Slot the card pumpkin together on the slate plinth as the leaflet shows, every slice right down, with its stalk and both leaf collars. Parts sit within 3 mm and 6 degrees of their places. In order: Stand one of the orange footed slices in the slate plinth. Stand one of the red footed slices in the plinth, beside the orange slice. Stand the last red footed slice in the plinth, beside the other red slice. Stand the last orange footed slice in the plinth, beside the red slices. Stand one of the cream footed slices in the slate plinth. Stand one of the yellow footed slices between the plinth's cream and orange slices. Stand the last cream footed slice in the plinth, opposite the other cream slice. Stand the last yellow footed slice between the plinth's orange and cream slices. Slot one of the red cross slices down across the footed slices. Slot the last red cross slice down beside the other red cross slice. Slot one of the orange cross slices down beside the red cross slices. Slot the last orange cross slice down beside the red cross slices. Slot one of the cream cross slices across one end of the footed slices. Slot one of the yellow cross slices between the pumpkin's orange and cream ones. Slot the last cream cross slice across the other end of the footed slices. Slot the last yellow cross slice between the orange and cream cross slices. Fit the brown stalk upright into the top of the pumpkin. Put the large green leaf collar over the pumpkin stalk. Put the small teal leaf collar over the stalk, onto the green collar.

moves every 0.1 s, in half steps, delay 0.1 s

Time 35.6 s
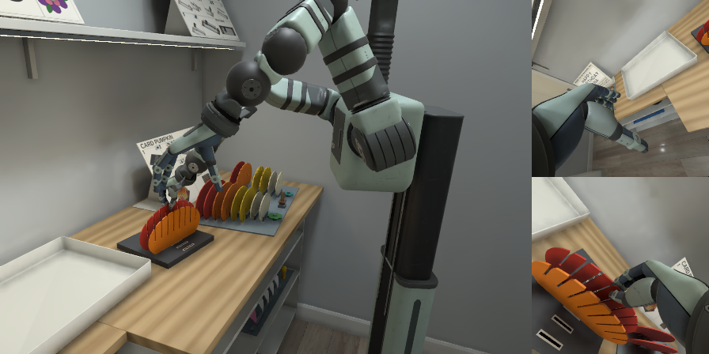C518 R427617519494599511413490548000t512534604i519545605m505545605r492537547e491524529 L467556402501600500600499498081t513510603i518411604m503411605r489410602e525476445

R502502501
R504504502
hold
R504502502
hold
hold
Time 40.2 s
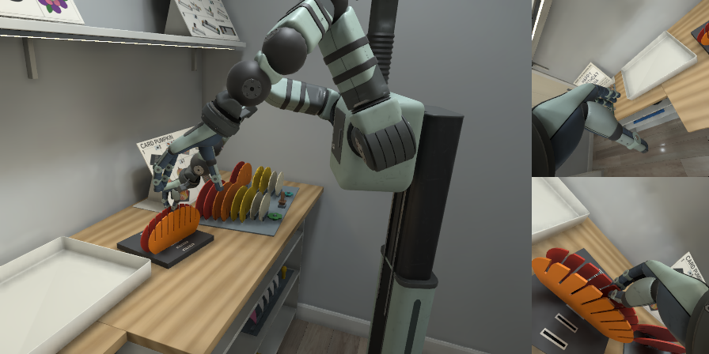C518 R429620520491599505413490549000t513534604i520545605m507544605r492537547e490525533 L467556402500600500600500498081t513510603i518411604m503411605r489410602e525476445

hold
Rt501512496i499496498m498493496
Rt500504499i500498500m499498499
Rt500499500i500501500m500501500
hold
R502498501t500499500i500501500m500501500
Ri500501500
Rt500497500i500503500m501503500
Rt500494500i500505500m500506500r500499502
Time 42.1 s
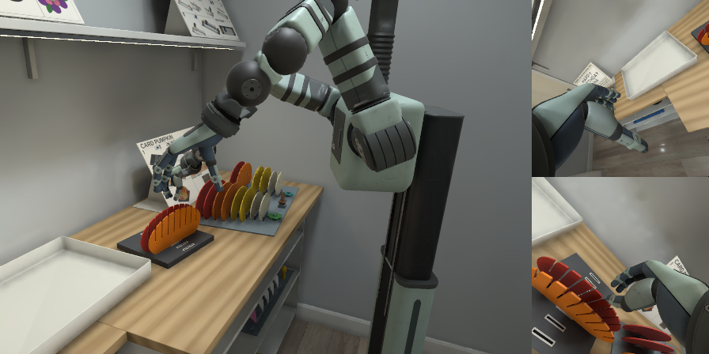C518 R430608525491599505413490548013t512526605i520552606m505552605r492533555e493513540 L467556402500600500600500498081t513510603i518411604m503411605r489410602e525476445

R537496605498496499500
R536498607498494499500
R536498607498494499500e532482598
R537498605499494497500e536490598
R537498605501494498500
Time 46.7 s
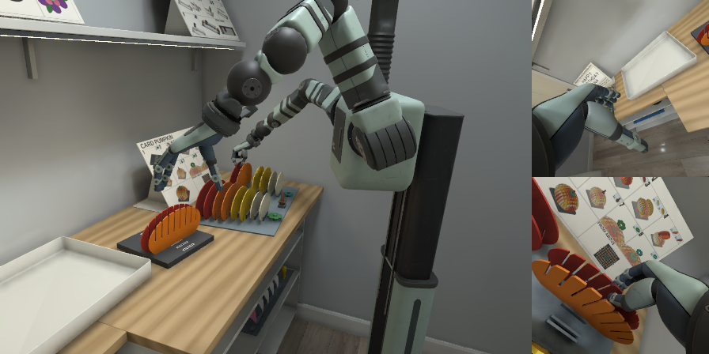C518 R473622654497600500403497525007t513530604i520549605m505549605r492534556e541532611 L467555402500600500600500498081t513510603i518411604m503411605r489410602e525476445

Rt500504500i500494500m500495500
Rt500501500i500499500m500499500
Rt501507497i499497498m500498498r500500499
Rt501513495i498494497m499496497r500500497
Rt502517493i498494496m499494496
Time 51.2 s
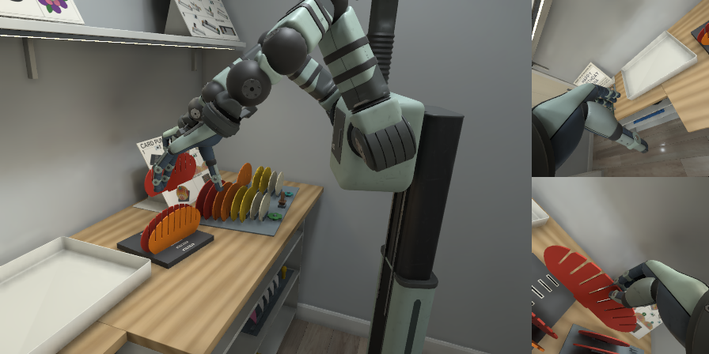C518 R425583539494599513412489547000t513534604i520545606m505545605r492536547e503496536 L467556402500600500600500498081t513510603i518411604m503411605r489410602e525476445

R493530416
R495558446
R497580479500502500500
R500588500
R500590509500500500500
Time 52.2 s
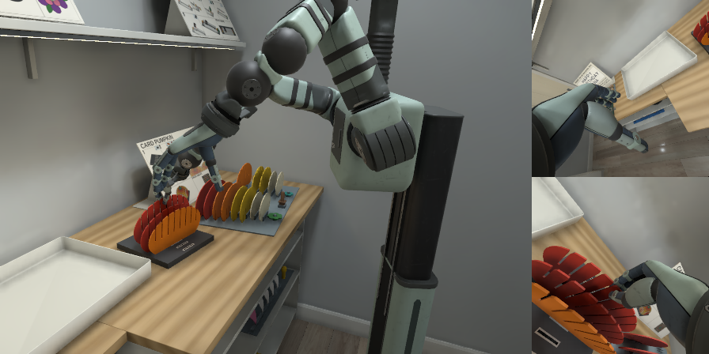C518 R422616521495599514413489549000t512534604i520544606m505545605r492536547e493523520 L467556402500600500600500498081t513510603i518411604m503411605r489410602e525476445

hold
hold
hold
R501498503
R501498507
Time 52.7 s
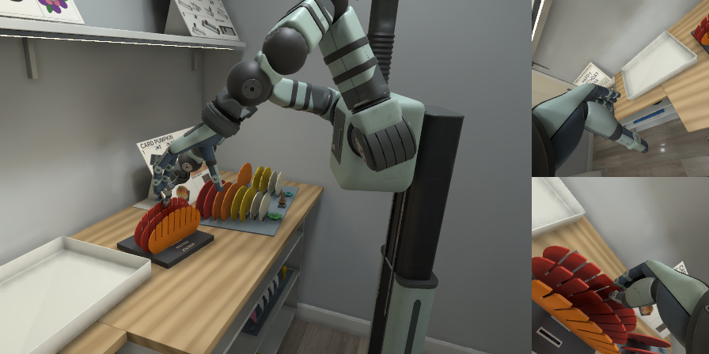C518 R422616521495599514413488549000t512534604i520544606m505545605r492536547e493523520 L467556402500600500600500498081t513510603i518411604m503411605r489410602e525476445

hold
hold
hold
R499500502
R496502503
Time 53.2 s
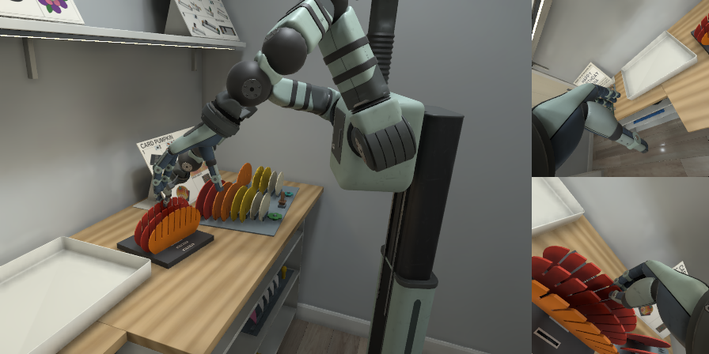C518 R422616522495599514413488549000t512534604i520544606m505545605r492536547e493523520 L467556402500600500600499498081t513510603i518411604m503411605r489410602e525476445

R497504501
hold
R504502502
hold
hold
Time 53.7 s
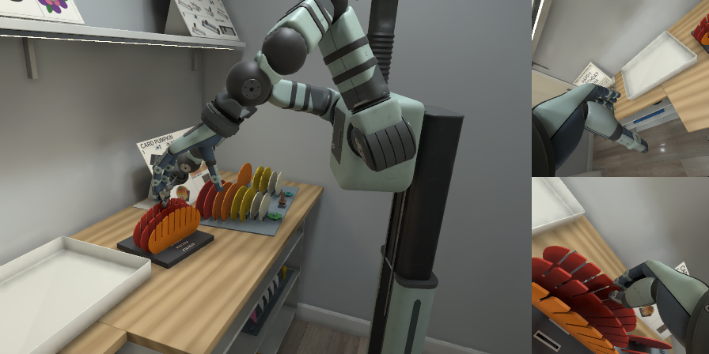C518 R421617522495599514413488549000t512534604i520544606m505545605r492536547e493525520 L467556402501600500600499498081t513510603i518411604m503411605r489410602e525476445

R502500501
R502502501
R502504501
hold
hold
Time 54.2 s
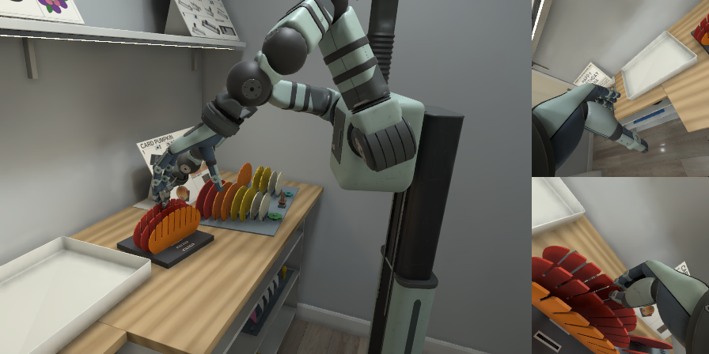C518 R421618522495599514413488549000t512534604i520544606m505545605r492536547e493525520 L467556402500600500600500498081t513510603i518411604m503411605r489410602e525476445

R503498504
R503496504
R503496504
hold
hold
hold
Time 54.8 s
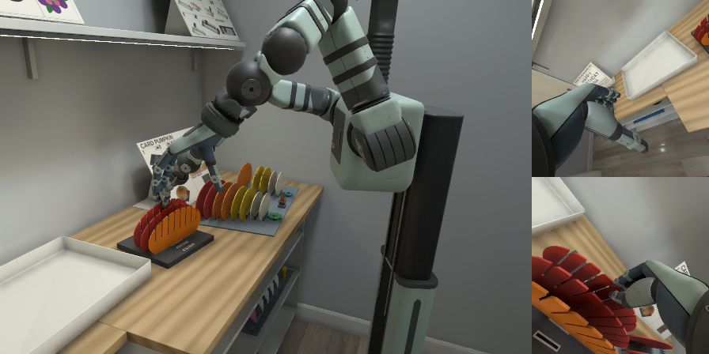C518 R421617522495599514413488549000t512534604i520544606m505545605r492536547e493525520 L467556402501600500600499498081t513510603i518411604m503411605r489410602e525476445

R504502502
R501504503
hold
hold
R504498502
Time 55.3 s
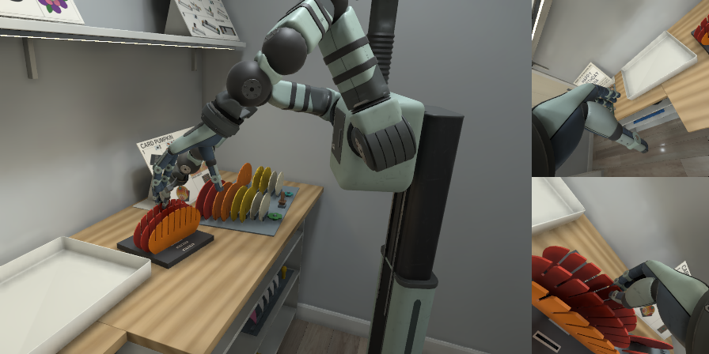C518 R421618522495599514413489549000t512534604i520544606m505545605r492536547e493525520 L467556402501600500600499498081t513510603i518411604m503411605r489410602e525476445

hold
R504498502
R507504504496500503500
R512508504494500504500
R512508504494500504500
R509504504
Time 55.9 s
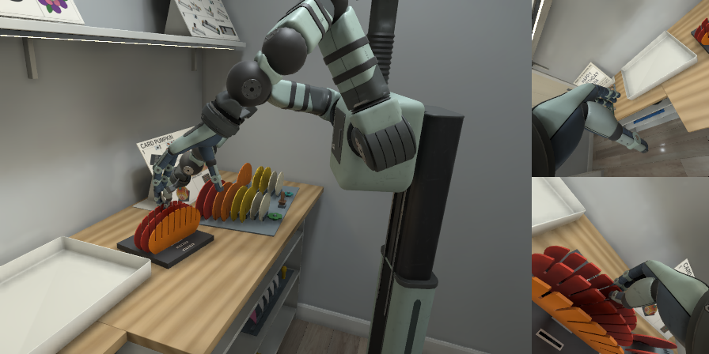C518 R422620523493599511414488549000t512534604i520544606m505545605r492536547e492525522 L467556402500600500600499498081t513510603i518411604m503411605r489410602e525476445

R505502503497500501500
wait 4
R504500502
hold
hold
Rt500507497i499495498m500496498
R504498502t499500500i500499500m500499500
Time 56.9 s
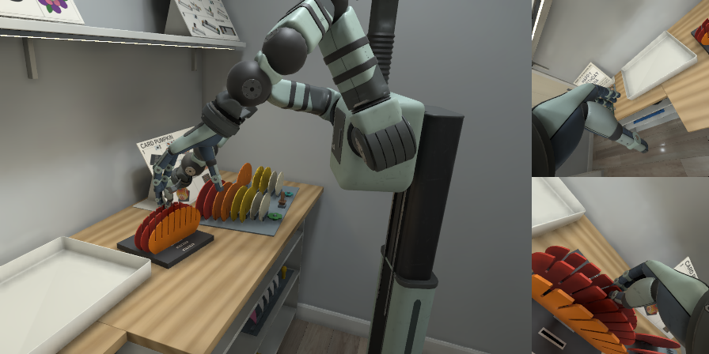C518 R423620523492599510414488549000t512534604i520544606m505544605r492536547e492525522 L467556402500600500600500498081t513510603i518411604m503411605r489410602e525476445

Rt500499500i500501500m500501500
hold
Ri500501500m500502500
Rt500499500i500502500
Rt500495500i500506500m500505500
Rt500494500m500505500r500499504
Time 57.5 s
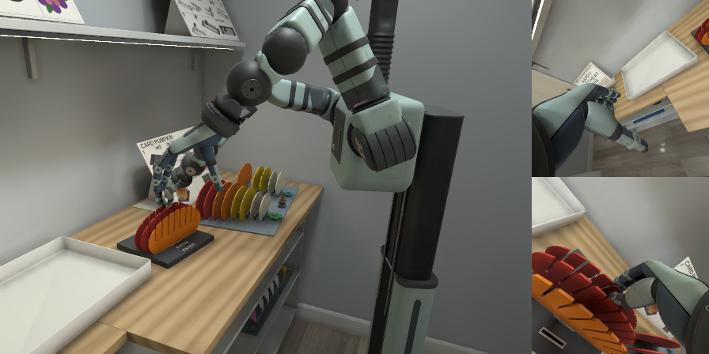C518 R423620523493599510414489549004t512531604i520548606m505548605r492536547e492524522 L467556402501600500600499498081t513510603i518411604m503411605r489410602e525476445

Rt500496500
Rr500499505
R504494502t501499500r500499505
R504476502
R504456502
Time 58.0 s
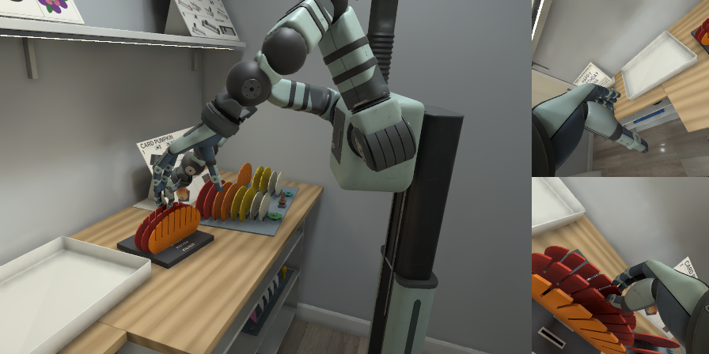C518 R423618523493599510414489549012t513527604i520552606m505552605r492534554e493523523 L467556402501600500600499498081t513510603i518411604m503411605r489410602e525476445

R507442513r500500501
R514440529500498500500
R528458561497496501500
R540482589494494499500
R546496605494494499500
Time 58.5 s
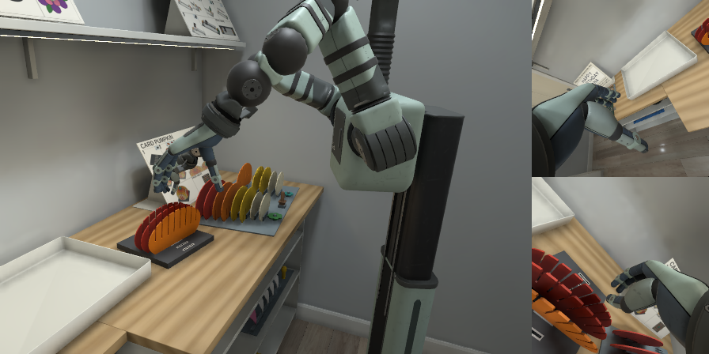C518 R428607534492599508412489547012t513527604i520552606m505552605r492534555e496509533 L467556402500600500600500498081t513510603i518411604m503411605r489410602e525476445

R548500606493494501500
R549500605493494501500e519474597
R548498602494494499500e524480599
R548498602494494499500
R548498602494494499500
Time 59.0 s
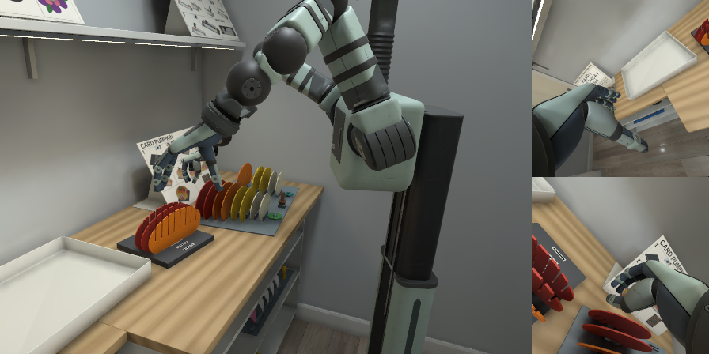C518 R440607561492600502410492542012t513527604i520552606m505552605r492534555e502501558 L467556402501600500600499498081t513510603i518411604m503411605r489410602e525476445

R547498604495494502500
R547498604495494502500
R547498604494494499500
R548498602494494499500
R548498602494494499500
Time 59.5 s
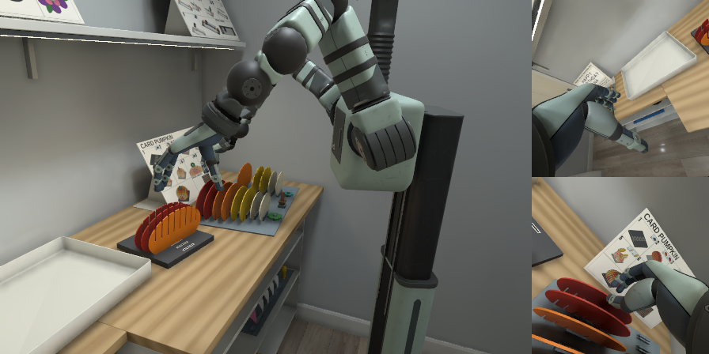C518 R452607589493600496408495538012t513527604i520552606m505552605r492534555e515500582 L467555402500600500600499498081t513510603i518411604m503411605r489410602e525476445

R546498601496494500500
R546498601496494500500
R548498602494494499500
R548498602494494499500
R548498602496494500500
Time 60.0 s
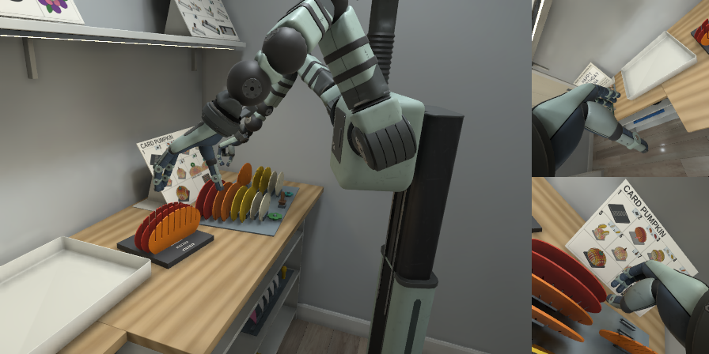C518 R464607616494599490406497533012t513527604i520552606m505552605r492534555e530504596 L467555402500600500600500498081t513510603i518411604m503411605r489410602e525476445

R546496601496494500500
R547498599494494499500
R547498599494494499500
R547502599496494498500
R540516587496496498500
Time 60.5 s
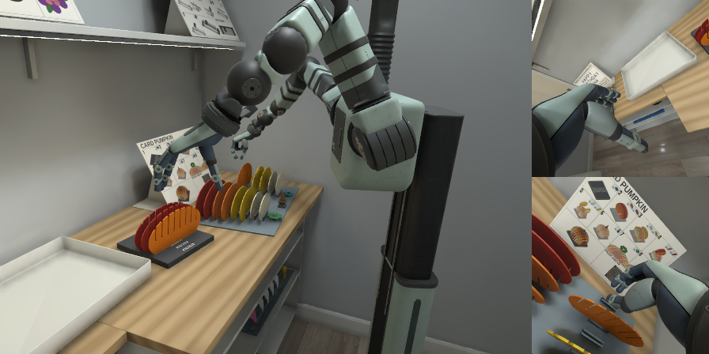C518 R475607640495599485404500528012t513527604i520552606m505552605r492534555e537512604 L467555402500600500600500498081t513510603i518411604m503411605r489410602e525476445

R533534568496496500500
R522542540
R512538517
R502522501
hold
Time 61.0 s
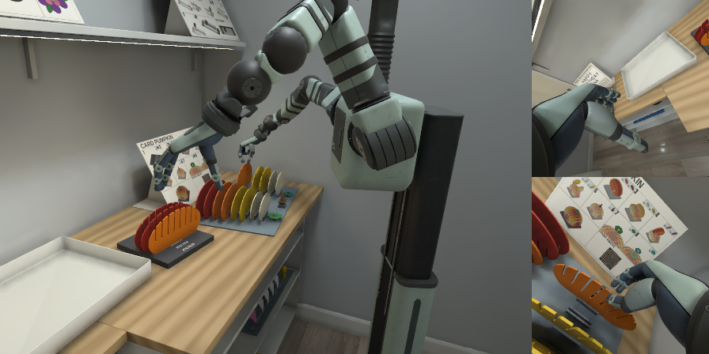C518 R480617653496598482403501525012t513527604i520552606m505552605r492534555e542530611 L467555403500600500600500498081t513510603i518411604m503411605r489410602e525476444

hold
hold
hold
hold
R503496495
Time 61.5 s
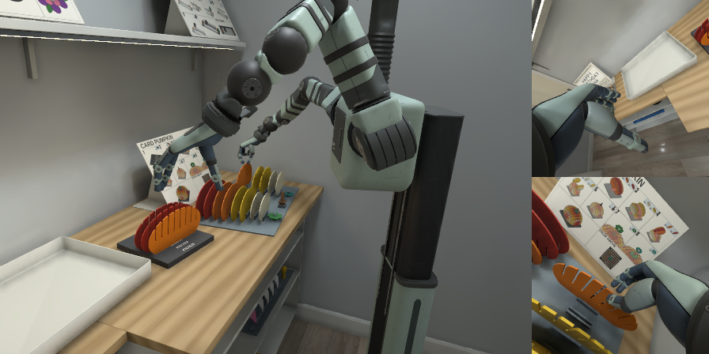C518 R480617653496598482403500525012t513527604i520552606m505552605r492534555e542530611 L467555402500600500600500498081t513510603i518411604m503411605r489410602e525476445

hold
hold
hold
hold
R502508496
R500520496t500501501i500498500m501498500
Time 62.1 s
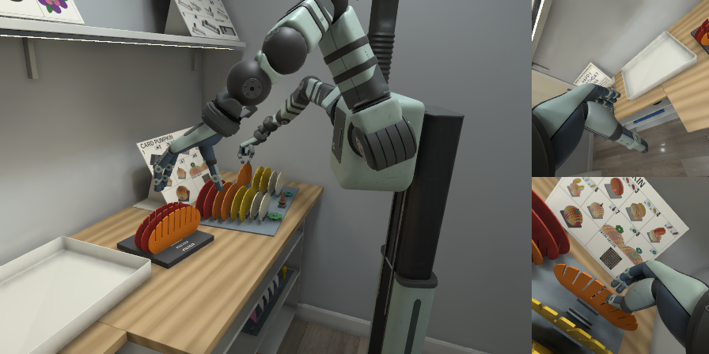C518 R480617652496598482403500525012t513527604i520552606m505552605r492534555e542530611 L467555402500600500600500498081t513510603i518411604m503411605r489410602e525476445

R502524496t500501500i500497499m500499499
R502520496t500506499i499495499m500497499r500500499
R502512496503500499500t500501500i500499500m500499500r500500501
Rt500501500
Rr500500501
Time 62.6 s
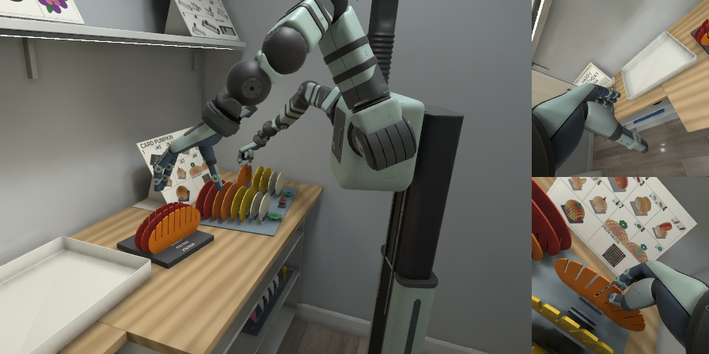C518 R480622652496598483403501526006t513530604i520548605m505549605r492534555e541534611 L467555402501600500600499498081t513510603i518411604m503411605r489410602e525476445

Rt500501500i500498500m500499500
Rt500504500i500494500m500495500
hold
Rt500504500i500494499m500495500
Rt500501500i500497499m500499500
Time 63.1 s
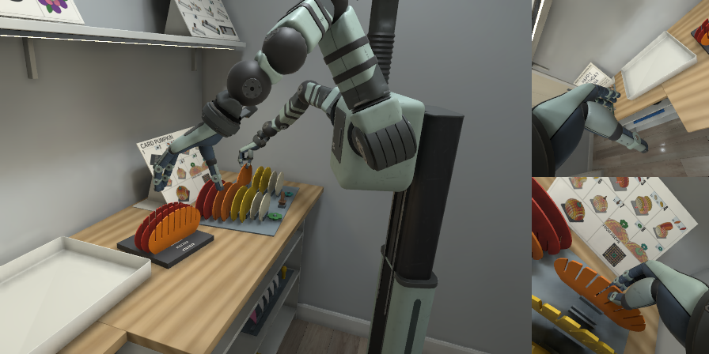C518 R480622652496598483403501525001t513532605i520545606m505546605r492534556e541534611 L467555402500600500600500498081t513510603i518411604m503411605r489410602e525476445

Rt500507497i499496498m500498498r500500499
Rt501513495i498494498m499496497r500500497
Rt502516494i498492497m499494497
hold
R504492497i497491496m500494497r500500498
